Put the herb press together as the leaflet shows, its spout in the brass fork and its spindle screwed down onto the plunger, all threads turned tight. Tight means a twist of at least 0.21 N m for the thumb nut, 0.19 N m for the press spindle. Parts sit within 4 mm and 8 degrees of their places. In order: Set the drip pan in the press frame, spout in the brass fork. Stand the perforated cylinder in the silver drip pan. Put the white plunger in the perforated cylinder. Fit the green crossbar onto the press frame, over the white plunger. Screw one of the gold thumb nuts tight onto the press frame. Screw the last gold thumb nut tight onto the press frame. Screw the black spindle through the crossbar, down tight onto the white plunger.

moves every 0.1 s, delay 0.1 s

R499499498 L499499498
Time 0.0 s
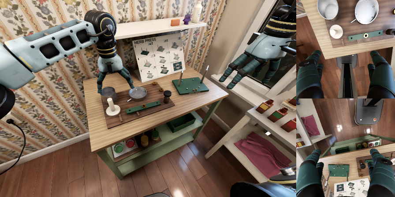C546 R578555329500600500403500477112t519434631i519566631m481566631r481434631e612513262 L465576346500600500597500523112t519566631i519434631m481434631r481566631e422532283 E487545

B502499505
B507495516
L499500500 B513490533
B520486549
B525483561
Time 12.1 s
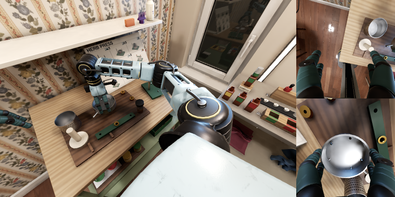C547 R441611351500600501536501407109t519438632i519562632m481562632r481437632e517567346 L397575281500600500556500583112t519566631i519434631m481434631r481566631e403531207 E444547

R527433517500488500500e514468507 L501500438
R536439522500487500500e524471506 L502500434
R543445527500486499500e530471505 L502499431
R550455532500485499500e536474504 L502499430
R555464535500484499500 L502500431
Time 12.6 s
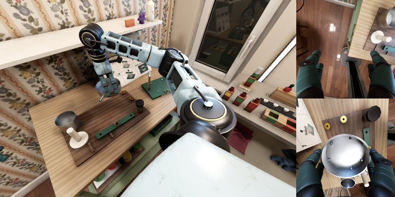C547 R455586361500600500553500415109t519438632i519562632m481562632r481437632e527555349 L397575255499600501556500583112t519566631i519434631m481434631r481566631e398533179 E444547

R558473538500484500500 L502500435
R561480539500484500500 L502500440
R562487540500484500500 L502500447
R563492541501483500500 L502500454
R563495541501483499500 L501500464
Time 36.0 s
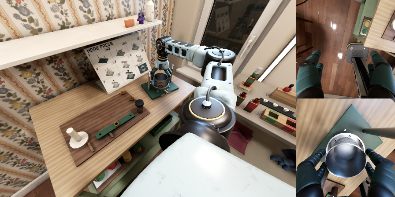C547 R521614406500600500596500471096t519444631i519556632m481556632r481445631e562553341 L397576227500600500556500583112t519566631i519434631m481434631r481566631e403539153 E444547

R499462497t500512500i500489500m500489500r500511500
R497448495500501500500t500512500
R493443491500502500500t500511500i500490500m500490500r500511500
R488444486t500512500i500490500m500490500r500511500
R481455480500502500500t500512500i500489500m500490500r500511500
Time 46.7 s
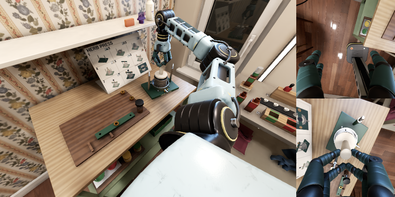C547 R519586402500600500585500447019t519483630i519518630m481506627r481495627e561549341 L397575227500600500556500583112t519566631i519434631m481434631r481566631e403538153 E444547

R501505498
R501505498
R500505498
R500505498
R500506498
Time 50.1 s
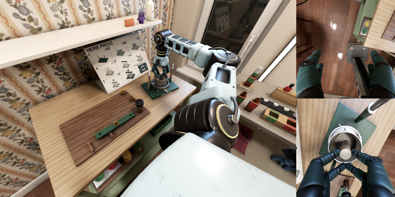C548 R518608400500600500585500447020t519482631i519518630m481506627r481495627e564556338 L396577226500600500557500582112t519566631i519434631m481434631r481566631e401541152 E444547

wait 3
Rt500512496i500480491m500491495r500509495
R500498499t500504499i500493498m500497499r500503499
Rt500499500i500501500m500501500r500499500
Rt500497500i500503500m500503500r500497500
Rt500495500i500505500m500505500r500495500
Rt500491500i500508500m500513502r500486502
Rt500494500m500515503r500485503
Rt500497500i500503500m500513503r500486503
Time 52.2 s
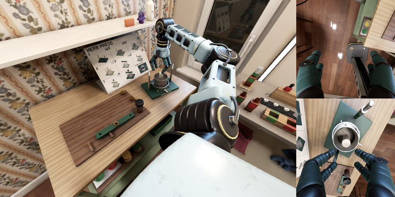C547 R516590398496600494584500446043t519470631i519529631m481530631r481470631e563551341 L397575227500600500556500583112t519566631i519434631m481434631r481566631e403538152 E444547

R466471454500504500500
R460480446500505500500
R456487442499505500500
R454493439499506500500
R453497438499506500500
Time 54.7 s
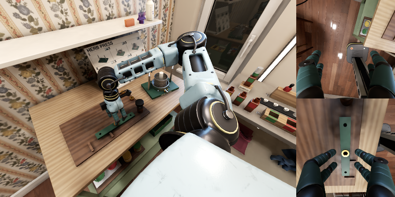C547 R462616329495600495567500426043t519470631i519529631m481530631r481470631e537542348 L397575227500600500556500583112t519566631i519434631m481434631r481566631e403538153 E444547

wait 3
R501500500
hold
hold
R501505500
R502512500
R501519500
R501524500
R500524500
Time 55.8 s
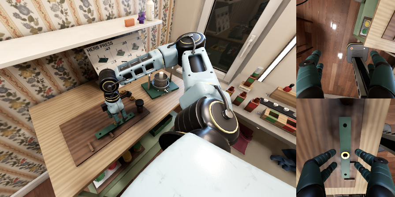C547 R462619330495600495567500426043t519470631i519529631m481530631r481470631e537543349 L397575227500600500556500583112t519566631i519434631m481434631r481566631e403538153 E444547

R500523499t500504500i500496500m500495500r500505500
R500519499
R500515498t500504500
Rt500504500i500496500m500496500r500505500
Rt500504500i500496500m500496500r500505500
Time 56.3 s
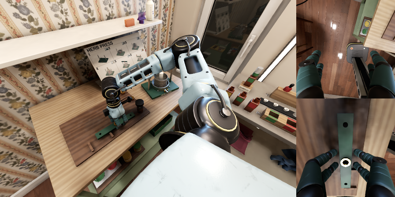C547 R462627329495600495567500426036t519474631i519526631m481526631r481474631e534545349 L397575227500600500556500583112t519566631i519434631m481434631r481566631e403538153 E444547

Rt500504500i500496500m500496500
Rt500504500i500496500m500496500r500500501
Rt500500501i500499500m500499500r500501500
Rt500508497i500486496m500486496r500515495
Rt500517493i500473489m500473489r500529487
Rt500524489i500465482m500465482r500537481
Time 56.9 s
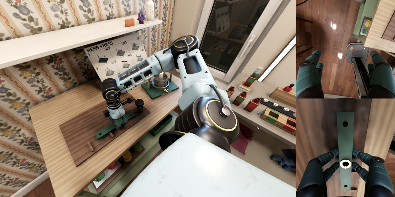C547 R462628329495600495567500426027t519479630i519521631m481521631r481479631e534546349 L397575227500600500556500583112t519566631i519434631m481434631r481566631e403538153 E444547

R501498500
R501489499503500498500t500522491r500535482
R501476499505501495500
R501459501505501495500t500521491
R503444503
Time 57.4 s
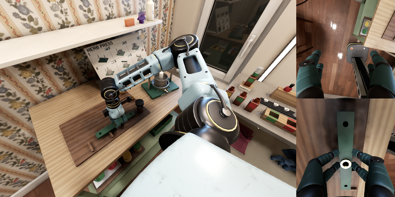C547 R462625329498600498566500425025t519480630i519521630m481521631r481479631e533545349 L397575227500600500556500583112t519566631i519434631m481434631r481566631e403538152 E444547

R508432509502502498500
R515428515500503500500
R522430525500504500500
R528437533500504500500
R535446542500504500500
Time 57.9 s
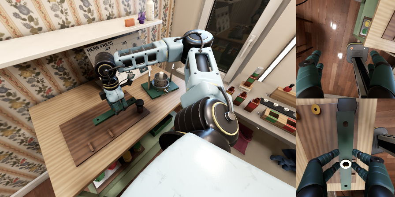C547 R467599336500600500563500423025t519479630i519521630m481521631r481479631e543541347 L397575227500600500556500583112t519566631i519434631m481434631r481566631e403538153 E444547

R540455548500504500500
R544465553500504500500
R546473555500505500500
R548481557500505499500
R549487559500505499500
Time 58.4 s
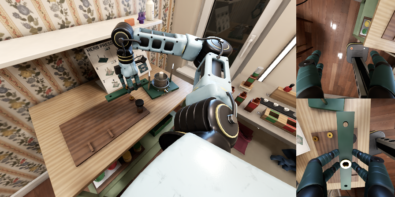C547 R483586356499600500559500419025t519479630i519521630m481521631r481479631e557546343 L397575227500600500556500583112t519566631i519434631m481434631r481566631e403538152 E444547

R550492559500505499500
R550495560501505500500
R550497559501505500500
R550498559501505500500
R550499559501504499500
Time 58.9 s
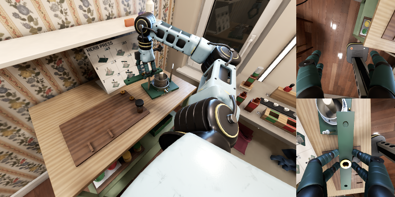C547 R501585379499600499553500415025t519480630i519521630m481521631r481479631e564551340 L397575227500600500556500583112t519566631i519434631m481434631r481566631e403538152 E444547

R549499558501504499500
R546500555501503499500
R542500550501503500500
R536501543
R531503535501502500500
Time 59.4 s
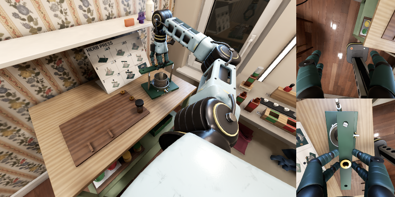C547 R516586399500600499550499413025t519480630i519521630m481521631r481479631e563550340 L397575227500600500556500583112t519566631i519434631m481434631r481566631e403538152 E444547

R522506525
R515509516
hold
R504503503
hold
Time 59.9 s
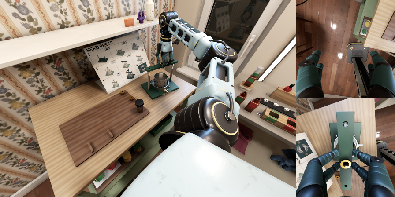C547 R523589407500600499549499413025t519480630i519521630m481521631r481479631e560549342 L397575226500600500556500583112t519566631i519434631m481434631r481566631e403538152 E444547

hold
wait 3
R500496497
hold
R499495496
hold
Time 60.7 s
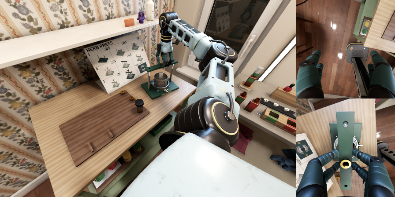C547 R524589407500600500549500413025t519480630i519521630m481521631r481479631e560549342 L397575226500600500556500583112t519566631i519434631m481434631r481566631e403538152 E444547

hold
R500497498
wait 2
R501498498
R501500498
R501502497
R501503498
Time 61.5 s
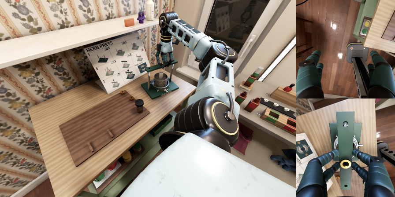C547 R523590407500600500549500413025t519480630i519521630m481521631r481479631e560550341 L397575226500600500556500583112t519566631i519434631m481434631r481566631e403538152 E444547

R500504498
R500504498
R500504498
R501505498
R501504498
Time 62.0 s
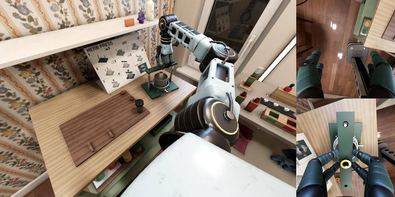C547 R523592407500600500549500413025t519480630i519521630m481521631r481479631e561550341 L397575227500600500556500583112t519566631i519434631m481434631r481566631e403538152 E444547

R501504498
R501504498
R500504498
R500505498
R500505498
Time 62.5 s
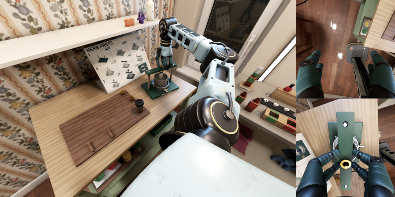C547 R524595407500600500549500413025t519480630i519521630m481521631r481479631e561551341 L397575227500600500556500583112t519566631i519434631m481434631r481566631e403538152 E444547

R501504498
R501504498
R501504498
R500504499
R500503499t500520492i500466482m500466482r500534482
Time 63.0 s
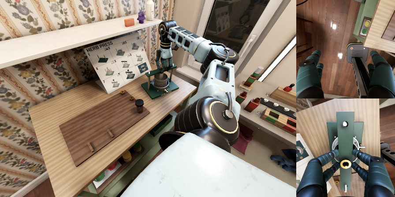C547 R524598407500600500549500413025t519479630i519521630m481521631r481479631e562551341 L397575226500600500556500583112t519566631i519434631m481434631r481566631e403538152 E444547

hold
hold
R501498498
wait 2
R501499498t500516495i500473488m500473488r500527488
Rt500505499i500490497m500490497r500510497
R500498498t500499500i500501500m500501500r500499500
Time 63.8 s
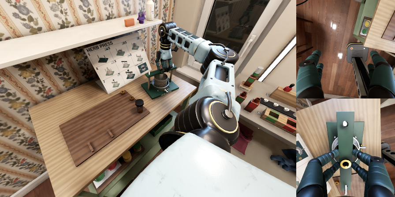C547 R524599407500600500549500413026t519479630i519521630m481521631r481479631e562551341 L397575227500600500556500583112t519566631i519434631m481434631r481566631e403538152 E444547

Rt500497500i500503500m500503500r500497500
R500497499t500496500i500505500m500505500r500496500
R500496499t500493500i500508500m500508500r500493500
R500489499r500493500
R500482498501499500500i500504500m500504500r500495500
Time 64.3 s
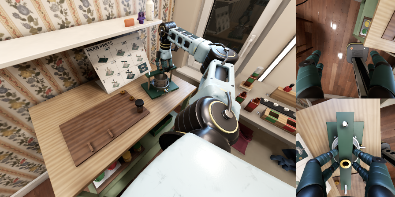C547 R523598407500600500549500413038t519473630i519527631m481527631r481473631e562551341 L397575227500600500556500583112t519566631i519434631m481434631r481566631e403538153 E444547

R495475497501497500500r500498500
R489472495500495500500t500504500i500496500m500496500r500505500
R477473491500491500500r500505500
R465477488500488500500m500496500
R453482485500484500500t500504500i500496500m500496500r500505500
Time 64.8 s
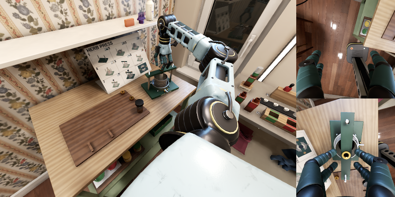C548 R520593405499600500552500415038t519473630i519528631m481527631r481473631e559552340 L396577226500600500557500582112t519566631i519434631m481434631r481566631e401541152 E444547

R445487482500480500500t500504500i500496500m500496500
R441491481500477500500t500502500i500496499m500496499r500505499
R441494481500476500500t500509498i500484496m500484496r500516495
R442496481500475500500t500503500i500494499m500494499r500507499
R444499481500475500500t500511496i500483494m500483494r500517494e468488508
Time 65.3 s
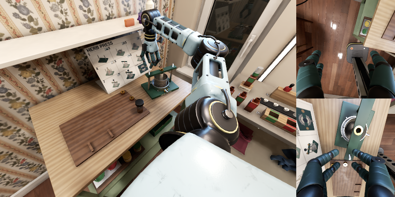C547 R499585400500600500575500433021t519480630i519518629m481518629r481483629e549545346 L397575227500600500556500583112t519566631i519434631m481434631r481566631e403538153 E444547

R445502482500475500500t500496501i500507502m500507502r500492502
R447505483500475501500t500496502
R448510483500475501500t500493503i500511504r500488504
R449516483500475501500
R451525484500476501500
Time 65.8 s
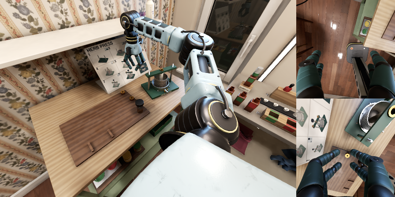C547 R478587394501600500592500462026t519478631i519521631m481521630r481480631e537542348 L397575227500600500556500583112t519566631i519434631m481434631r481566631e403538153 E444547

R455533485500476501500
R461544487500476501500
R468552489500476501500
R477556492500479501500
R486554495500483501500
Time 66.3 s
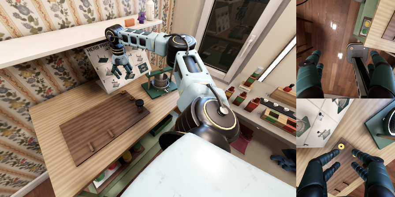C547 R463600389500600500599500490028t519478631i519522631m481522631r481478631e528545349 L397575227500600500556500583112t519566631i519434631m481434631r481566631e403538153 E444547

R493545497501488501500
R498535498
R500522499501496500500
R501511499
hold
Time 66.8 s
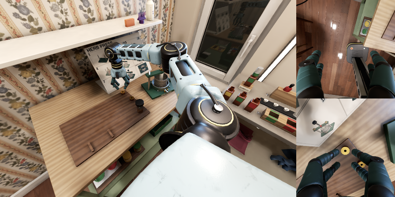C547 R459617388500600500600500507028t519478631i519522631m481522631r481478631e524551349 L397575227500600500556500583112t519566631i519434631m481434631r481566631e403538152 E444547

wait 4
R501500500
hold
hold
hold
R501507499
